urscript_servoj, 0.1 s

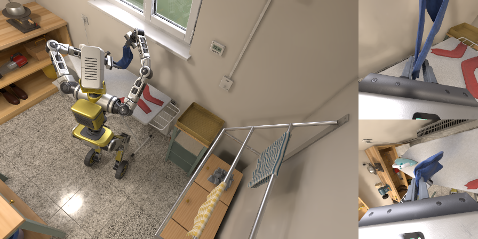R joints 128 11 -92 47 -45 88 59, 508 9 1245, 14 57 -81, -17 -79 -59, 6. L joints -40 136 38 120 -49 0 -24, 486 68 1033, 53 -73 -43, -83 -54 -11, 24. Torso joints 330. Base. Camera -681 -676 2195, 60 6 -80, 33 -93 18
servoj([2.2406, 0.2000, -1.6041, 0.8243, -0.7814, 1.5365, 1.0266]) # right
rq_move(240) # right
servoj([-0.7037, 2.3690, 0.6567, 2.0929, -0.8465, 0.0001, -0.4155]) # left
rq_move(200) # left
set_torso([0.330])
set_base([0.000, 0.000, 0.0000])

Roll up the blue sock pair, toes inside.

servoj([2.2307, 0.2037, -1.5844, 0.8290, -0.7924, 1.5361, 0.9254]) # right
rq_move(255) # right
